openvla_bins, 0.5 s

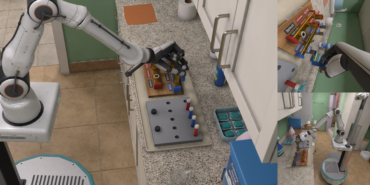R 196 -99 1778, 81 52 27, 21 -69 69, 8, tips 22 50 176, 34 80 178, 9 79 178, -14 57 85, -30 57 77. Camera 1352, 0 -71 -71

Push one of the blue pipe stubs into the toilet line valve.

107 50 175 128 124 131 0 128 128 128 128 128 128 128 128 128 127 128 126 128 129 126
